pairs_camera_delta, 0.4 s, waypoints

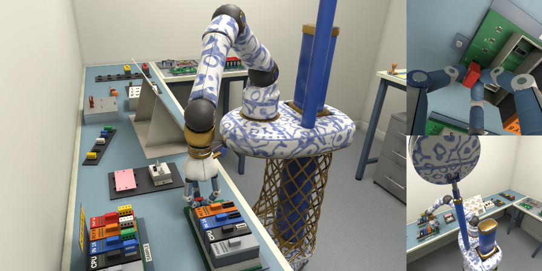R -10 175 842, -1 88 47, 29 45 -84, 15, tips 0 -20 146, 9 10 144, -9 10 144. Base. Camera 578, 0 -89 -45

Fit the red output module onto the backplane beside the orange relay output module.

position x=+0 y=-5 z=-3 rotation rx=+0.5 ry=-0.1 rz=+0.3 grip=+16 thumb thumb_x=+0 thumb_y=-3 thumb_z=+0 index index_x=+13 index_y=+2 index_z=+3 middle middle_x=-12 middle_y=+1 middle_z=+3 | base forward=+0 left=+0 turn_left=+0.0
